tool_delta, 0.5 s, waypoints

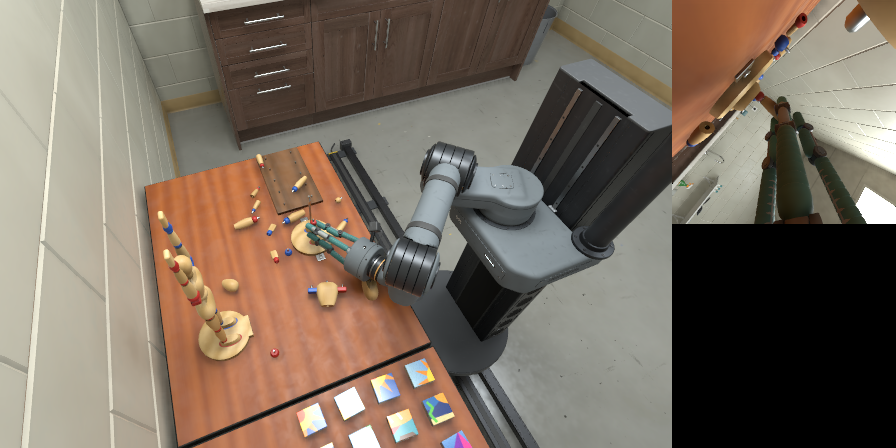R -58 837 623, -79 6 61, -61 -2 -79, 28. Base. Camera 920, 0 79 61, 100 0 0

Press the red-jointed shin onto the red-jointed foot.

R511500501500503499472 B500501500
